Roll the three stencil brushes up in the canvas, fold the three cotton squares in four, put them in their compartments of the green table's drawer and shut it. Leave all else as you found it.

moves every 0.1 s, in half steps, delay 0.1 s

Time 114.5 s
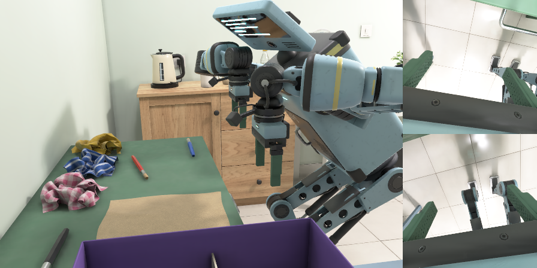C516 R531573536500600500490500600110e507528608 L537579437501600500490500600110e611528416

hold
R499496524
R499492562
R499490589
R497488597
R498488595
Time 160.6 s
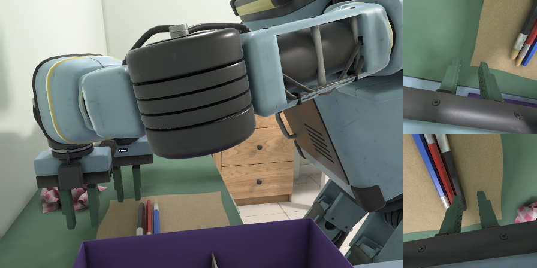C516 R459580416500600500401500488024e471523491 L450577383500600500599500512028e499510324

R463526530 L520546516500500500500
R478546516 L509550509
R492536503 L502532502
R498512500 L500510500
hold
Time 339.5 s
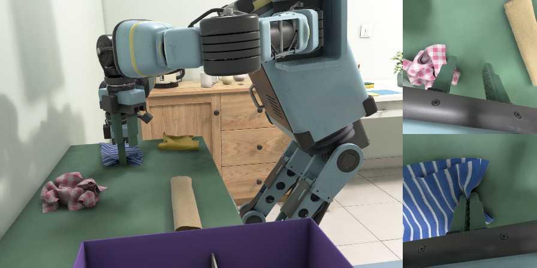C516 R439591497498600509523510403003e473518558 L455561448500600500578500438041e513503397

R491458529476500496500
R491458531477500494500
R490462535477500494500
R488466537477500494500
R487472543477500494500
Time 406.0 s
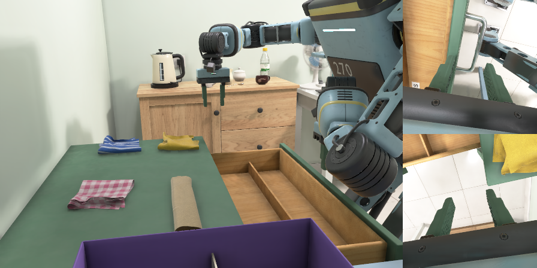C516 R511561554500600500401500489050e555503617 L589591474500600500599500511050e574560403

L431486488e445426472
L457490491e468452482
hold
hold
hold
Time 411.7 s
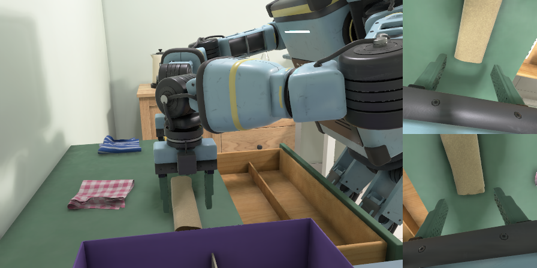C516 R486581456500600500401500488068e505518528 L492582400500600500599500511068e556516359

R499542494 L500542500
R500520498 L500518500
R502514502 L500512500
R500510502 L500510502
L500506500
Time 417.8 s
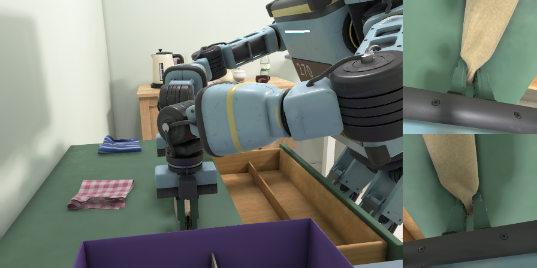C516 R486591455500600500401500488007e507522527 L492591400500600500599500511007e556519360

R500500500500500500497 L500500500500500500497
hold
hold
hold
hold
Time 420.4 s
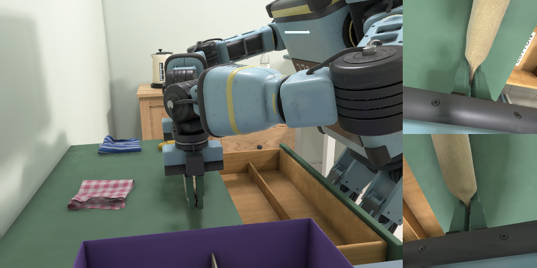C516 R491582463502600500401502488004e503518537 L497582409503600500599497511005e554517360

R532498560501500490500 L534498560501500492500
R533502562501500490500e497500562 L533502562501500492500
R533500562501502492500 L533500562501500490500
R532500560501500492500 L533500562501500490500
R534502560501500490500 L533502562501500492500
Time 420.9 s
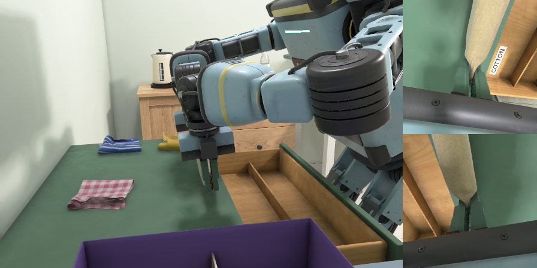C516 R499580480510599501401510489004e501518555 L506581425511599501599489512005e548518365

R534500560501500490500 L531500562503500492500
R534500560503500492500 L533500562503500490500
R540506557503500490500 L540506557501500490500
R545512551501500490500 L546512553501500492500
R547514550501500490500e513506548 L547514550503500492500
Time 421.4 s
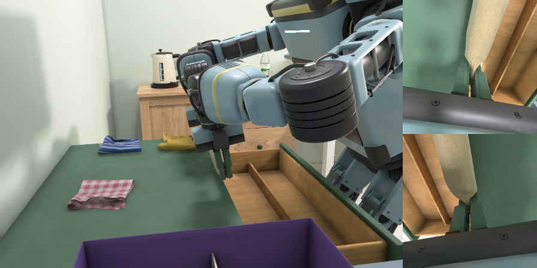C516 R509581496518598502402518489004e503520571 L515581442519598502598481511005e541523372

R549514550501500490500 L547514550503500490500
R549514550501500490500 L549514552501500490500e481518530
R549516548501500490500 L549516548501500490500
R553522532501500490500 L553522534501500490500
R557530514501500492500 L559530517501500492500
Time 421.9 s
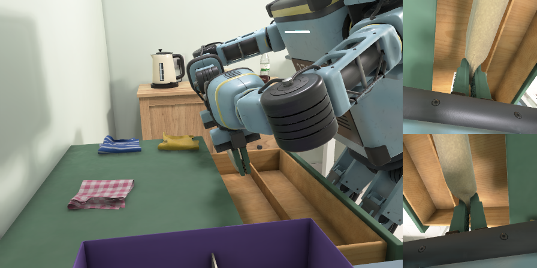C516 R524585510527596503404527489004e509524585 L530586456528596503595472511005e537530380

R560534507501500492500 L560534507501500492500
R560536507501500492500 L560536507501500492500
R559536509501500492500 L559534509501500492500
R561534509501500492500 L561534509501500492500
R565534509e512526499 L566534507
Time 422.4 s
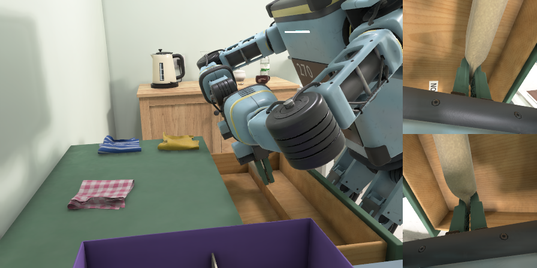C516 R538594513534594504407534489004e512531586 L545594458534594504593466511005e541537381

R572536508500500498500 L570536508
R574536508500500498500 L574534508502500498500
R568534508 L568534508e522526504
R544536505500498502500 L544536505500500502500
R520540502499498506500 L520538502499500506500
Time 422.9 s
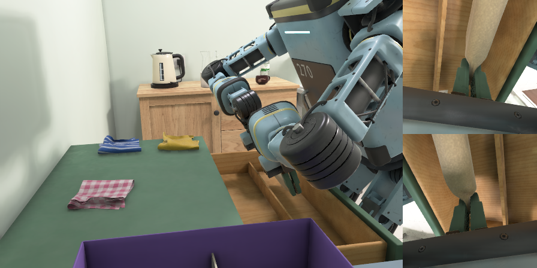C516 R557603515537593504408537490004e516540585 L563603461537593505592463511005e547545381

R506540501499500508500 L508540501499500508500
R504536500499500510500 L504538500499500508500
R504522502499500506500 L504524500499500506500
hold
hold
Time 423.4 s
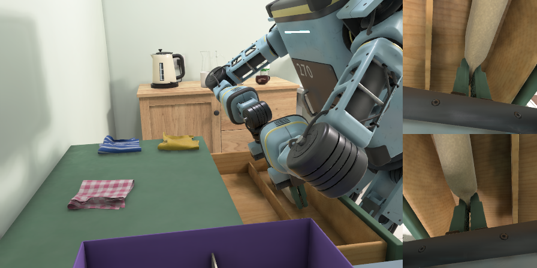C516 R560612515531595504405531489004e519545584 L567613461531595504594469511005e550550382

R500500500
R500502500500500502500 L500502500
R500516500499500508500 L500514500499500508500
R502526500498500514500 L500526500498500514500
R500524500498500516500 L500524500498500516500
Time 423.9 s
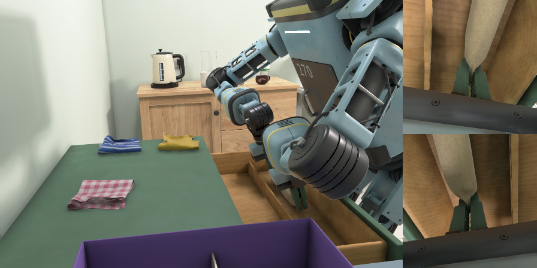C516 R560615515527596503404527489004e520545584 L567615461527596503596473511005e551550382

R496516500498500516500 L496516500498500516500
R494514499498500514500 L494512499498500514500
R494512499499500512500 L494510499499500512500
R496506500499500508500 L496506500499500508500
hold
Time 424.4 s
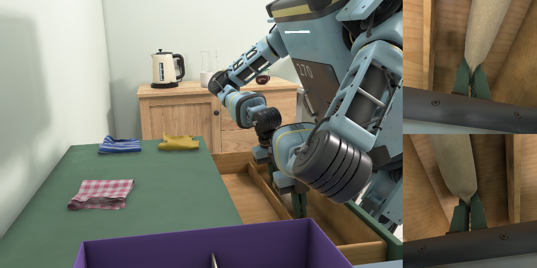C516 R559619515514599502402515489004e522549583 L566619461515599502598485512005e553553383

hold
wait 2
R500500500500500500511 L500500500500500500511
R500498500500500500526 L500498498498500500525
R500496500 L500496498
R500494500500500500520 L500494500500500500524
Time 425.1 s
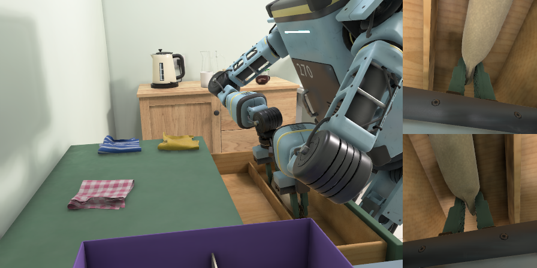C516 R559619515514599502402514489024e522549583 L566619461514599501598486512020e553553384

R500494500
L500496500
R498498500
hold
hold
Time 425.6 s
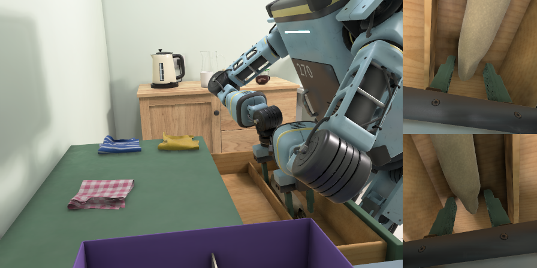C516 R559618515514599502402514489044e522548583 L566618461514599501598486512044e552553384

hold
R502470502502500486500 L500470498501500488500
R502440504503500472500e479462512 L500440496503500474500e477466485
R495426506504500468500e474452515 L497426494506500468500
R487424507503500470500e478452518 L489426491504500468500
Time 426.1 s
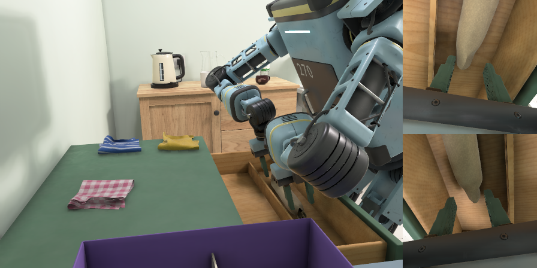C516 R559609516526596503404526489044e519544585 L566609460526597503596474511044e550549382

R467434504502500480500e480454518 L469434488502500480500
R445446502 L447446490
R436454501 L437454491500500498500
R438456499 L439458491
R462472500 L462474494
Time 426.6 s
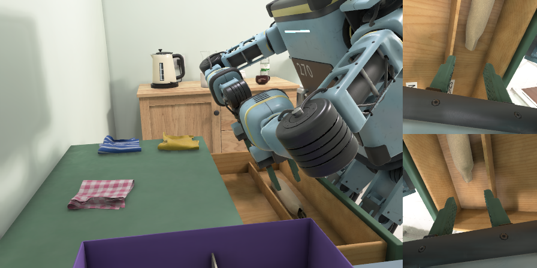C516 R547593517537593504408537489044e514532589 L554594457537593504592463511044e544538378

hold
hold
L500500500
L500500500
hold
R482494500502508502500 L484494498498494502500
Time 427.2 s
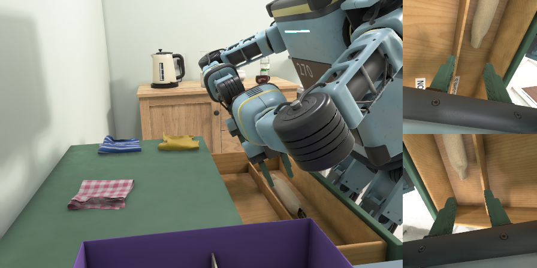C516 R544591517537593505408537489044e513529589 L551592457537593504592462511044e543536378

R452482501505520507500 L452484497493480505500
R427474502507528511500 L428476496491472509500
R421472501507532511500 L424476496489470509500
R422472499509532511500e489468505 L424476494489468509500
R426472500509530511500e488468499 L424474494489468509500
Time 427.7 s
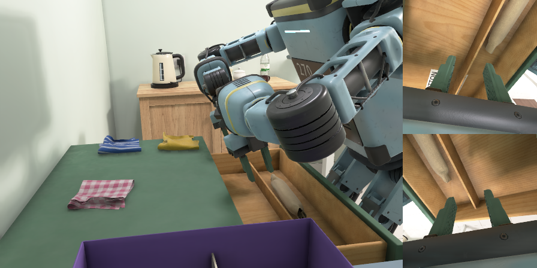C516 R526585517530595502405529515044e511523591 L534586455530595504589471535044e539531379

R424472499509530511500 L424474494489470509500
R423472501509530511500 L424474494489470511500
R423476503507530511500 L424478496491470511500e479476512
R423482505505530513500 L422484499493470509500e478478514
R421488507503530512500 L421490501495470509500
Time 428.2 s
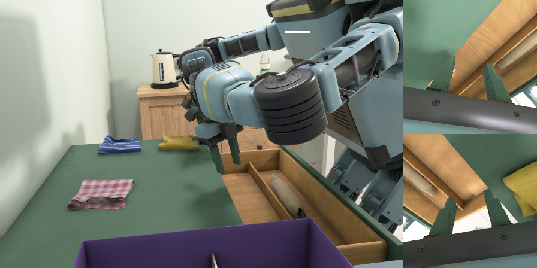C516 R505578518520598502411518543044e509517591 L513580454521598503577482562044e533525382

R419490507503530510500 L421490501495470509500
R421490507503528510500 L422490499495472509500
R421490505503528510500e493484491 L422490499495472509500
R421490505503528510500e491484489 L421490501497472512500
R421490507503530510500e491488487 L421490501497470512500
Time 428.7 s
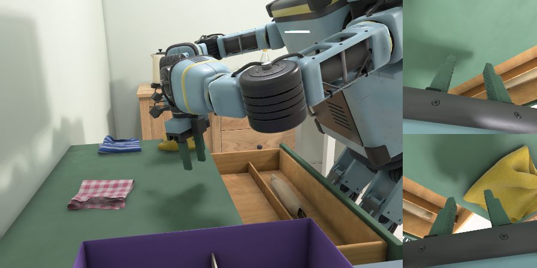C516 R485576519512599500424509564044e508514590 L493578454512599502560491579044e529523387

R423490507503530512500e492490485 L424492499495470509500
R421488507503528512500 L422490499495472509500
R423494507501530510500 L424494499495472509500
R421500507499532510500 L421500501499470510500
R423506507499534510500 L423504503501468510500
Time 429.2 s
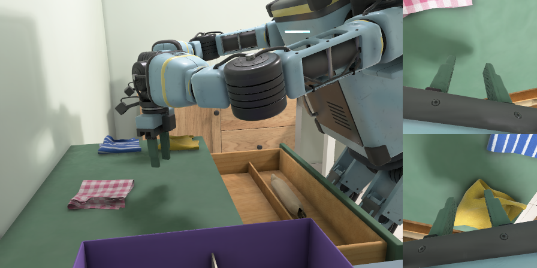C516 R464574521503600500444502583044e505512585 L472576454503600500537499593044e523520396

R423510505499534510500 L423506503501468510500
R423510505499534510500 L423506501499470510500
R423508505497534510500e488498462 L423506501499470510500e480486554
R423508505497534510500 L423506503501470510500
R423508505499534510500 L421506503501470510500
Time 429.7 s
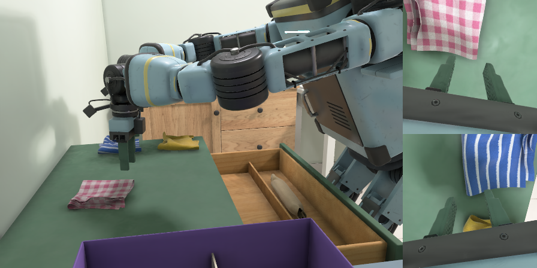C516 R441577523494600498477500597044e502512573 L448577455494600500505500600044e517518413

R441506503499526508500 L441504503501476508500
R472502501499512506500 L472502503499488506500
R494500499
hold
R500500500500500500500
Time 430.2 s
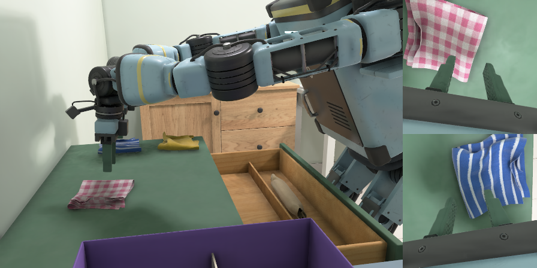C516 R433577523489599499489500599044e501513567 L441578456490599499494500600044e515516422

hold
R500500500 L500500500
R498514496506500501496 L496514500494502501496
R491540489518502500500 L486538498482506502500
R490554485520502498500 L484550498480508502500
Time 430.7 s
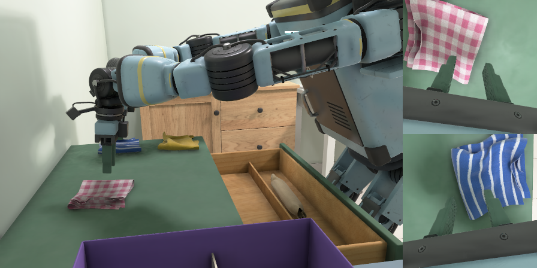C516 R432581522489599505489494599040e500514562 L439582455489599493496506600040e515517428

R495548491 L490544497
R500532500 L498532496
R500520500 L502520500
R500514500 L500512502
R500512500 L500512502
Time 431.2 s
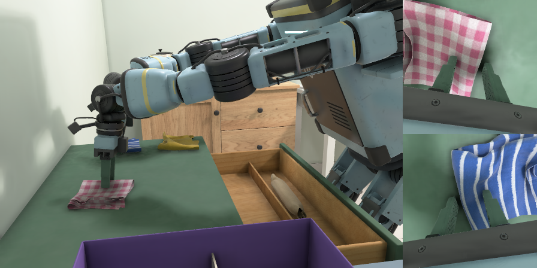C516 R431590521490599509489490599040e501518554 L438589455488599489498510599040e516520435

R500508500 L500510500
hold
hold
R500502502502500500494 L500504496498500500494
R499504506504500500489 L499504494496500500489
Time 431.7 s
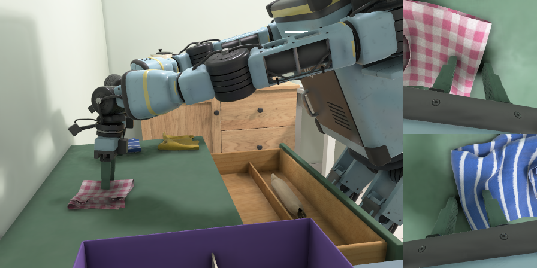C516 R431591521490599509490490599040e501519554 L438590455488599489498510599040e516520437

R497504508506500501500 L499504492494498499500
R497502512506502501493 L499502488494498499492
R497502512508502501500 L499502488492500499500
R499502510508502501494 L499502488492500501495
R499502510508500501500 L499502490492498501500
